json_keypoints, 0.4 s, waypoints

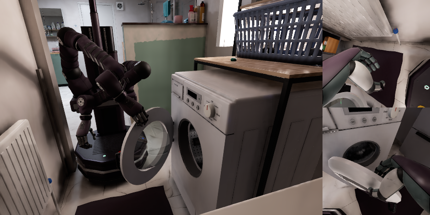R 569 178 688, -43 21 -88, 71 67 -19, 37, tips 15 16 139, 21 68 140, 4 68 141, -13 67 136, -27 65 120. L 396 -101 499, -18 30 -94, -72 61 34, 42, tips 15 -13 139, 21 -71 140, 4 -71 140, -13 -71 136, -28 -74 120. Camera 1359 79 1051, -90 25 -36, 27 96 -2
{"right": {"points": [621.0, 152.7, 792.9, 549.1, 158.9, 693.0, 589.7, 197.2, 682.3], "thumb": [15.4, 16.0, 139.4], "index": [20.6, 67.7, 140.1], "middle": [3.7, 67.9, 140.8], "ring": [-12.6, 67.1, 135.7], "little": [-27.5, 64.7, 120.5]}, "left": {"points": [417.6, -136.9, 611.1, 373.2, -81.5, 509.4, 417.9, -119.6, 488.3], "thumb": [15.1, -13.3, 139.4], "index": [20.7, -70.6, 140.5], "middle": [4.0, -70.8, 140.1], "ring": [-12.5, -71.3, 135.9], "little": [-27.8, -73.9, 120.5]}}

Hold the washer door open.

{"right": {"points": [621.4, 153.0, 792.9, 554.5, 163.9, 691.7, 584.5, 192.1, 683.6], "thumb": [17.1, 38.4, 134.4], "index": [20.0, 56.1, 137.1], "middle": [3.9, 58.2, 137.8], "ring": [-11.8, 63.1, 134.3], "little": [-27.5, 64.6, 120.5]}, "left": {"points": [430.9, 2.7, 652.1, 352.2, 25.0, 559.0, 393.3, -16.3, 535.5], "thumb": [15.1, -13.0, 139.2], "middle": [3.9, -70.8, 140.2], "ring": [-12.6, -71.7, 135.9], "little": [-27.7, -73.4, 121.1]}}
